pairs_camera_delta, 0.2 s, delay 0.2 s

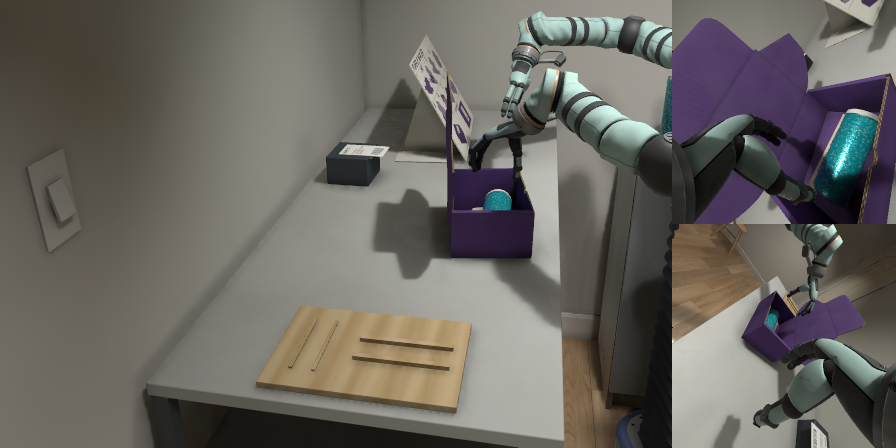R 419 -272 1687, -18 89 42, -43 31 -85, 70, tips 12 -2 105, 18 80 105, 3 80 105. L 318 -107 1402, -4 91 41, 82 27 -51, 69, tips 13 2 105, 18 -80 105, 3 -80 105. Base. Camera 666, -5 -91 -42

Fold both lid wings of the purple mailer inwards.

R: position x=-49 y=-1 z=-80 rotation rx=+3.4 ry=-12.5 rz=-1.7 grip=-1 thumb thumb_x=+0 thumb_y=+0 thumb_z=+0 index index_x=+0 index_y=+0 index_z=+0 middle middle_x=+0 middle_y=+0 middle_z=+0 | L: position x=-19 y=-20 z=-64 rotation rx=-1.0 ry=+22.4 rz=+17.8 grip=+1 thumb thumb_x=+0 thumb_y=+0 thumb_z=+0 index index_x=+0 index_y=-1 index_z=+0 middle middle_x=+0 middle_y=+0 middle_z=+0 | base forward=+0 left=+0 turn_left=+0.0
